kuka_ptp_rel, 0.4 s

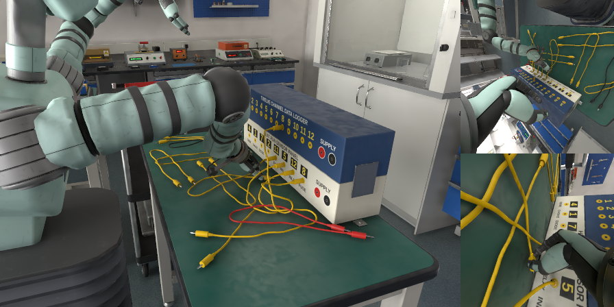R joints 113 23 -113 89 48 -52 67, 596 62 11, 58 -29 -76, 43 90 -1, 0, tips 12 31 104, 13 50 106, 5 37 56. L joints 144 103 -91 102 151 -100 -45, 462 350 402, 64 28 -71, 0 93 37, 8, tips 12 -25 104, 13 -54 105, 6 -37 63. Torso joints 176. Base. Camera 218 -733 458, 31 87 -39, 94 -34 -1

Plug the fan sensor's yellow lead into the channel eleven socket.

R: PTP_REL {A1 0.90, A2 0.47, A3 0.84, A4 3.71, A5 0.79, A6 -3.53, A7 2.28}
R: GRIP(0.2)
R: SET_thumb({thumb_x 0.0, thumb_y -1.1, thumb_z 0.6})
R: SET_index({index_x 0.1, index_y 1.2, index_z 0.1})
R: SET_middle({middle_x 0.0, middle_y 0.1, middle_z -1.3})
L: PTP_REL {A1 0.10, A2 0.19, A3 0.05, A4 0.16, A5 0.07, A6 -0.12, A7 0.10}
L: GRIP(8.3)
